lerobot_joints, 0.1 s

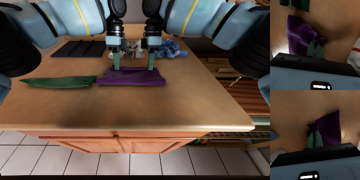R joints 142 7 -99 52 119 -107 -42, 586 -69 919, -30 0 -96, -95 2 30, 6. L joints 143 7 -102 50 121 -108 -47, 589 82 918, -32 3 -95, 95 -3 -32, 7. Torso joints 260. Base. Head 0 49. Camera 236 0 1157, 66 0 -75, 0 -100 0
{"right_j1.pos": 142.2, "right_j2.pos": 7.1, "right_j3.pos": -98.9, "right_j4.pos": 52.3, "right_j5.pos": 119.4, "right_j6.pos": -106.6, "right_j7.pos": -41.9, "right_grip.pos": 6, "left_j1.pos": 142.9, "left_j2.pos": 6.6, "left_j3.pos": -101.8, "left_j4.pos": 50.4, "left_j5.pos": 120.6, "left_j6.pos": -108.1, "left_j7.pos": -47.2, "left_grip.pos": 6, "t1.pos": 259.6, "forward.pos": 0.0, "left.pos": 0.0, "turn_left.pos": 0.0, "pan.pos": 0.0, "tilt.pos": 48.6}

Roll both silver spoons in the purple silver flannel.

{"right_j1.pos": 142.7, "right_j2.pos": 7.2, "right_j3.pos": -98.8, "right_j4.pos": 52.6, "right_j5.pos": 118.6, "right_j6.pos": -105.8, "right_j7.pos": -41.9, "right_grip.pos": 17, "left_j1.pos": 143.5, "left_j2.pos": 7.4, "left_j3.pos": -101.5, "left_j4.pos": 51.8, "left_j5.pos": 119.8, "left_j6.pos": -106.6, "left_j7.pos": -46.9, "left_grip.pos": 18, "t1.pos": 259.6, "forward.pos": 0.0, "left.pos": -0.1, "turn_left.pos": 0.0, "pan.pos": 0.2, "tilt.pos": 48.6}
